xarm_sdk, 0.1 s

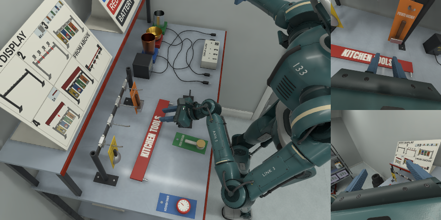R 368 -78 570, 64 76 -7, 77 -64 0, 110. L 512 47 99, 84 -11 -53, -11 -99 2, 34. Base. Camera 419 626 954, 9 -57 -81, -99 -16 0
right.set_servo_cartesian([367.9, -78.2, 569.6, -175.9, -86.0, 45.8])
right.set_gripper_position(850)
left.set_servo_cartesian([512.1, 47.4, 98.8, 177.8, -57.7, -4.5])
left.set_gripper_position(264)
base.move(0.0, 0.0, 0.0)

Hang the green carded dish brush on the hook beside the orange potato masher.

right.set_servo_cartesian([367.9, -78.2, 569.7, -176.0, -86.0, 45.9])
left.set_servo_cartesian([488.8, 61.7, 90.4, 178.2, -48.4, -5.4])
